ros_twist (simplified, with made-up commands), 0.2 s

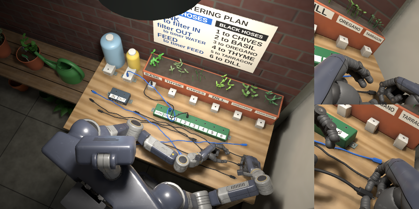R 487 -389 887, -10 25 -96, 93 38 0, 1, tips 18 35 106, 19 57 107, 6 45 63, -10 41 57, -22 41 51. L 455 -301 955, 32 -89 -33, -94 -34 1, 28, tips 15 -25 124, 24 -68 125, 6 -69 125, -10 -40 66, -21 -39 60. Base. Camera -33 -275 2372, 33 27 -91, 61 -79 -2

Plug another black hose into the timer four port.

right_twist: {linear: {x: -0.017, y: 0.056, z: 0.020}, angular: {x: 0.51, y: 0.21, z: 0.00}}
right_gripper: {position: 0.000}
right_thumb: {thumb_x: 0.000, thumb_y: 0.000, thumb_z: 0.000}
right_index: {index_x: 0.000, index_y: 0.000, index_z: 0.000}
right_middle: {middle_x: 0.000, middle_y: 0.005, middle_z: -0.005}
right_ring: {ring_x: 0.001, ring_y: 0.007, ring_z: -0.005}
right_little: {little_x: 0.000, little_y: 0.000, little_z: 0.000}
left_twist: {linear: {x: 0.011, y: -0.031, z: -0.010}, angular: {x: 0.00, y: 0.00, z: 0.00}}
left_gripper: {position: 0.028}
left_thumb: {thumb_x: 0.000, thumb_y: 0.000, thumb_z: 0.000}
left_index: {index_x: 0.000, index_y: 0.000, index_z: 0.000}
left_middle: {middle_x: 0.000, middle_y: 0.000, middle_z: 0.000}
left_ring: {ring_x: 0.000, ring_y: 0.000, ring_z: 0.000}
left_little: {little_x: 0.000, little_y: 0.000, little_z: 0.000}
cmd_vel: {linear: {x: 0.000, y: 0.000}, angular: {z: 0.00}}
